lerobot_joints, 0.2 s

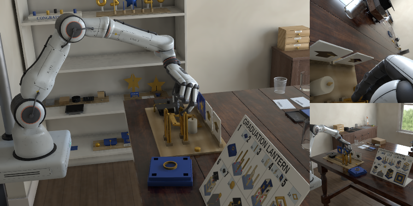R joints -19 28 85 -70 86 47, 668 50 128, -25 -28 -93, 73 -68 1, 11, tips 21 48 177, 34 80 178, 9 81 178, -14 57 93, -30 55 84. Torso joints 531. Base. Camera 405 -1478 778, 9 93 -37, 99 -12 -4
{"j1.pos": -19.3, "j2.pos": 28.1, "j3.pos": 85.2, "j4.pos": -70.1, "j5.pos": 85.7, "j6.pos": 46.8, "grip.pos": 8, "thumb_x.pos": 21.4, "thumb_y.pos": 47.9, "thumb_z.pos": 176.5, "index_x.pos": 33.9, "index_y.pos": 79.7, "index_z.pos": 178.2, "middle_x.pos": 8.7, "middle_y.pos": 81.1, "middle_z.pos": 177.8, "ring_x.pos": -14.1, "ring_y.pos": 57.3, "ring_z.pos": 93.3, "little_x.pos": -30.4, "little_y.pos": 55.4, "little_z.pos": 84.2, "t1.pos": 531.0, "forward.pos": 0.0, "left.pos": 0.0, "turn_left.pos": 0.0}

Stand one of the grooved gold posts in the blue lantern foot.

{"j1.pos": -19.3, "j2.pos": 28.1, "j3.pos": 85.2, "j4.pos": -70.1, "j5.pos": 85.7, "j6.pos": 46.8, "grip.pos": 0, "thumb_x.pos": 22.3, "thumb_y.pos": 62.3, "thumb_z.pos": 172.2, "index_x.pos": 33.0, "index_y.pos": 74.3, "index_z.pos": 175.5, "middle_x.pos": 8.7, "middle_y.pos": 76.7, "middle_z.pos": 175.2, "ring_x.pos": -14.1, "ring_y.pos": 57.2, "ring_z.pos": 89.6, "little_x.pos": -29.5, "little_y.pos": 56.4, "little_z.pos": 80.5, "t1.pos": 531.0, "forward.pos": 0.0, "left.pos": 0.0, "turn_left.pos": 0.0}
